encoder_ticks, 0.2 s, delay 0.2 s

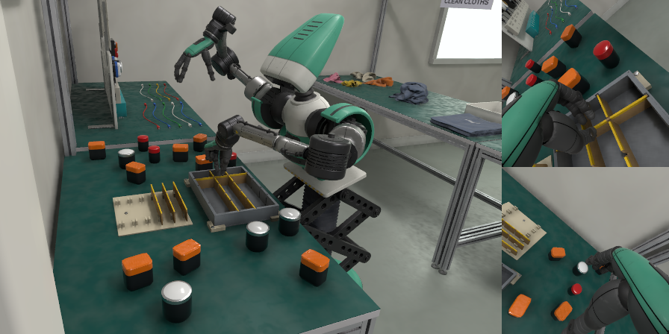R joints 154 61 -82 116 102 -103 57, 424 -197 337, 0 0 -100, 100 0 0, 96, tips 15 -12 123, 21 106 124, 4 106 125, -13 107 122, -28 104 102. L joints 118 45 -96 122 112 -49 -23, 400 -19 65, 1 -6 -100, 7 100 -5, 9, tips 15 -35 124, 24 -59 125, 6 -59 125, -10 -42 58, -22 -41 52. Torso joints 124. Camera 864 1050 590, -43 -81 -40, -89 45 5
3798,2739,1111,3364,3205,882,2691,96,15,-12,123,21,106,124,4,106,125,-13,107,122,-28,104,102,3395,2561,951,3441,3317,1491,1782,9,15,-35,124,24,-59,125,6,-59,125,-10,-42,58,-22,-41,52,124

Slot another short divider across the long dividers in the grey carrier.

3798,2739,1111,3364,3204,882,2691,96,15,-12,123,21,106,124,4,106,125,-13,107,122,-28,104,102,3460,2572,949,3407,3278,1479,1946,12,15,-33,124,24,-60,126,6,-60,125,-10,-41,65,-22,-40,58,124
